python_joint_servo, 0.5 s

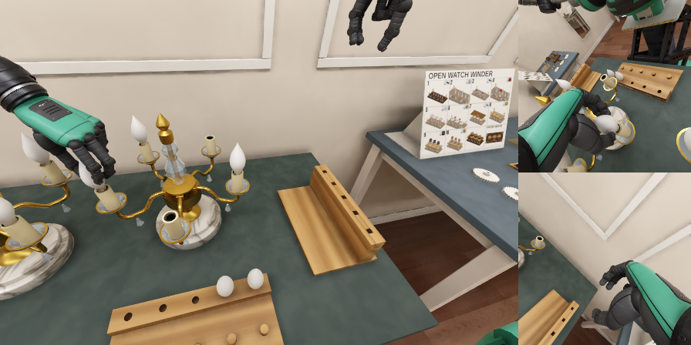R joints 137 62 -92 85 97 -87 13, 536 -329 465, 1 1 -100, 98 20 1, 44, tips 15 17 124, 24 76 125, 6 76 125, -10 40 66, -21 39 60. L joints 96 46 -74 73 123 -101 -84, 517 203 250, 0 -3 -100, 47 88 -2, 28, tips 15 -25 124, 23 -68 125, 6 -68 125, -10 -42 56, -22 -41 51. Torso joints 219. Base. Head -14 32. Camera 155 -22 517, 73 -21 -65, -24 -97 4
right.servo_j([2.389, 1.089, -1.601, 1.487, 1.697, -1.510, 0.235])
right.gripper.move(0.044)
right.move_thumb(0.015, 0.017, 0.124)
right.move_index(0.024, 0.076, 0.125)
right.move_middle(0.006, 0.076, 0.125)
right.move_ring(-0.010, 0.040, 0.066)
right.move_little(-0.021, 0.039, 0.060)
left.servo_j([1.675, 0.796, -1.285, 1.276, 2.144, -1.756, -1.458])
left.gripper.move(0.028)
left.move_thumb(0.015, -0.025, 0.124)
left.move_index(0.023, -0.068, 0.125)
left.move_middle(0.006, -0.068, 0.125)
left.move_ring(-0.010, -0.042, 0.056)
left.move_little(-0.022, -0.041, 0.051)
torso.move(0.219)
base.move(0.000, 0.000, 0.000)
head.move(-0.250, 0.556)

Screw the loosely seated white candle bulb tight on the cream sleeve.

right.servo_j([2.388, 1.090, -1.602, 1.489, 1.697, -1.509, 0.235])
right.move_index(0.023, 0.077, 0.125)
left.servo_j([1.655, 1.002, -1.281, 1.550, 2.069, -1.409, -0.956])
left.gripper.move(0.034)
left.move_thumb(0.015, -0.022, 0.124)
left.move_index(0.024, -0.071, 0.125)
left.move_middle(0.006, -0.071, 0.125)
left.move_little(-0.021, -0.041, 0.051)
